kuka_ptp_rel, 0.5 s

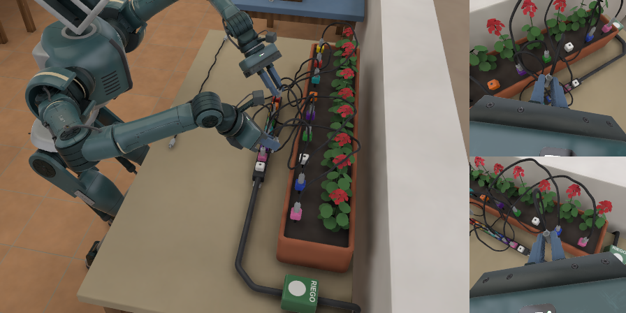R joints 113 50 -95 70 -72 60 -21, 656 -297 259, 64 38 -67, 59 -80 12, 13. L joints 124 10 -117 73 -74 43 20, 633 -37 226, 61 -37 -70, -63 -76 -15, 13. Torso joints 251. Base. Camera 735 -1097 1000, -15 70 -70, 98 21 0

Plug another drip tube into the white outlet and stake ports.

R: PTP_REL {A1 -3.92, A2 -4.09, A3 -4.97, A4 5.82, A5 -7.77, A6 -21.84, A7 19.91}
R: GRIP(0.3)
L: PTP_REL {A1 -3.41, A2 -11.82, A3 -6.01, A4 5.89, A5 -43.59, A6 -8.95, A7 60.76}
L: GRIP(0.2)
